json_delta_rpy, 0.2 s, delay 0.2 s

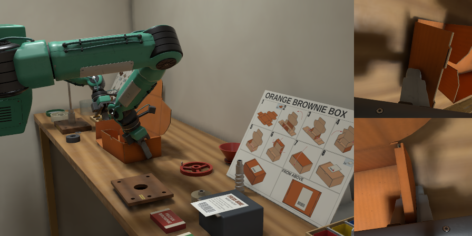R 542 6 20, 43 3 -90, 5 -100 -1, 10. L 502 313 56, 2 -53 -85, 2 -85 53, 0. Base. Camera -32 -1345 521, 45 86 -24, 88 -47 -3

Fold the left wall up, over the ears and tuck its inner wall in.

{"right": {"grip": 0.08}, "left": {"position": {"x": 1.0, "y": -12.2, "z": 4.6}, "rotation": {"roll": -3.7, "pitch": -0.2, "yaw": 0.2}, "grip": 0.34}}
